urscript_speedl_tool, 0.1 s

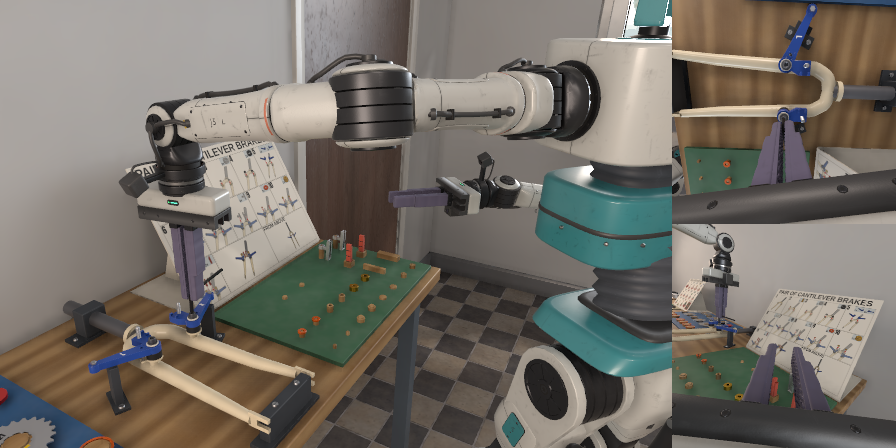R 136 354 1038, -97 0 -23, -23 0 97, 22. L -218 388 691, 0 100 0, -94 0 33, 4. Base. Camera 513, 0 37 93, 100 -1 0

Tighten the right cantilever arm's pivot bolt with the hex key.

speedl(in_tool([0.000, 0.000, 0.000, 0.00, 0.00, 0.00]), a=5) # right
rq_move(211) # right
speedl(in_tool([0.003, -0.005, 0.015, 0.00, 0.00, 0.63]), a=5) # left
rq_move(255) # left
set_base([0.000, 0.000, 0.00])
